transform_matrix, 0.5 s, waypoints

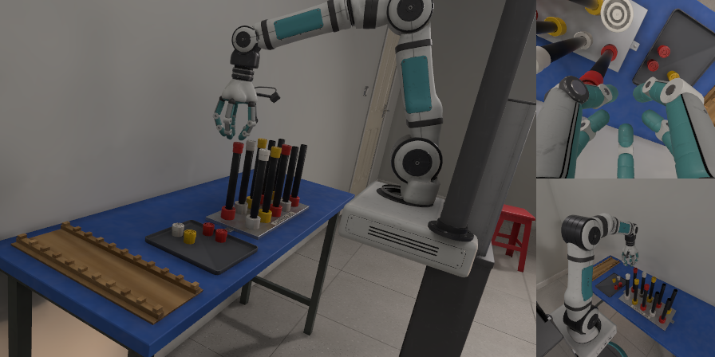R 540 101 289, 0 -1 -100, 48 88 -1, 38, tips 0 -27 146, 26 -8 147, 16 22 147, -16 22 146, -26 -8 147. Base. Camera -24 1056 475, 40 -88 -26, -88 -45 17
matrix: -0.876 0.483 0.001 0.540 0.483 0.876 -0.008 0.101 -0.004 -0.007 -1.000 0.289; gripper: 0.038; thumb: 0.000 -0.027 0.146; index: 0.026 -0.008 0.147; middle: 0.016 0.022 0.147; ring: -0.016 0.022 0.146; little: -0.026 -0.008 0.147
base: 0.000 0.000 0.000

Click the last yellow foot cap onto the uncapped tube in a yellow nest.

matrix: -0.868 0.497 0.000 0.535 0.497 0.868 -0.006 0.220 -0.003 -0.005 -1.000 0.213; thumb: 0.000 -0.027 0.147; index: 0.025 -0.008 0.146; little: -0.025 -0.009 0.146
